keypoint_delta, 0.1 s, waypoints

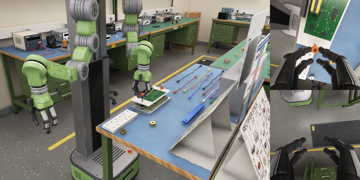R -361 546 794, 0 100 0, 77 0 -64, 49, tips 18 -33 147, 18 33 147, -18 32 146, -18 -32 147. L 54 558 1113, -1 100 -1, 94 1 -35, 15, tips 19 15 147, 18 -16 147, -18 -12 145, -18 12 145. Base. Camera 1472, 1 43 90, 100 -3 0

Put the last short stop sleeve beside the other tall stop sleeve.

R501500500495500503502500497t500500500i500500499m500500500r500500499 L499503498487499508516500498t500496499i500505499m500502500 B500501500
